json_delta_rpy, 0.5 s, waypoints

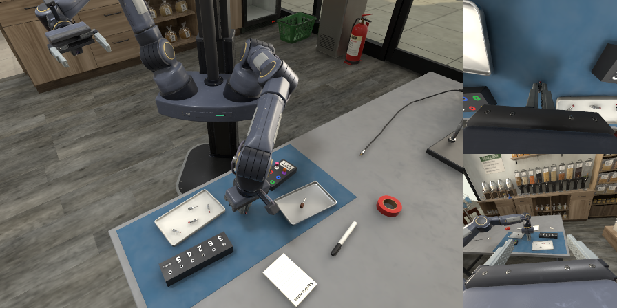R 443 -245 378, 64 74 -22, 75 -66 -3, 110. L 650 200 14, -17 -14 -98, 64 -77 0, 6. Camera 1159 259 701, -73 -12 -68, -12 99 -4

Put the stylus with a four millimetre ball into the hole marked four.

{"right": {"position": {"x": -0.1, "y": 0.1, "z": 0.5}, "rotation": {"roll": 0.0, "pitch": -0.1, "yaw": 0.0}}, "left": {"position": {"x": -0.1, "y": 0.8, "z": 19.1}, "rotation": {"roll": 0.3, "pitch": 0.0, "yaw": 0.1}, "grip": 0.03}}
